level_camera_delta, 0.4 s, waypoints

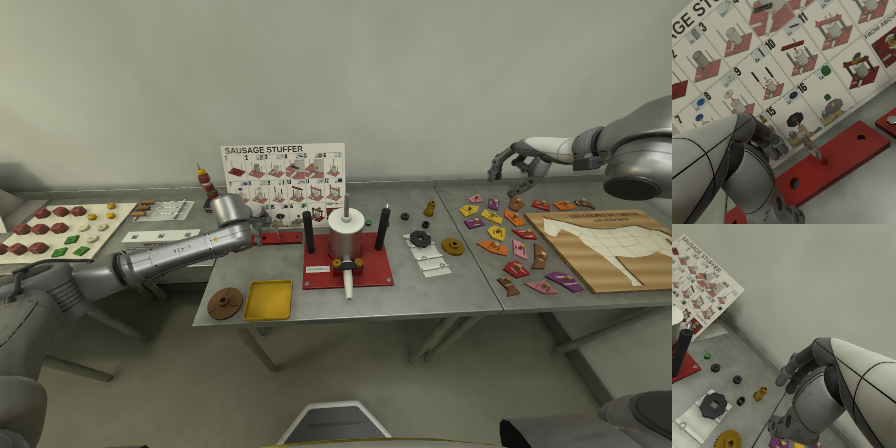R 400 325 445, -5 99 16, -31 -17 94, 37, tips 14 24 134, 26 78 136, 6 77 135, -11 43 71. L -255 595 530, 0 100 0, 4 0 -100, 72, tips 11 -7 134, 25 -95 136, 7 -95 136, -12 -96 131. Base. Head -3 46. Camera 638, 0 72 69, 100 0 0

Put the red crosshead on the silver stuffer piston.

R500500500t500500500r500500500 L499517500500499501487t501492500i500508500m500508500r500508500 B500500500
